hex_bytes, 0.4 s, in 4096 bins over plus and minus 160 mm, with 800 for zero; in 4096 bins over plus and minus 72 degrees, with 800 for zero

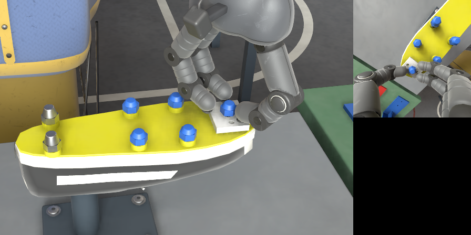R 74 392 520, 0 100 0, -74 0 67, 21, tips 0 -22 159, 15 21 160, -15 21 160. Camera 568, 2 61 79, 100 -4 0

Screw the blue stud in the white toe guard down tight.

7EE8067FE801800411DC7800800800800800800800800800
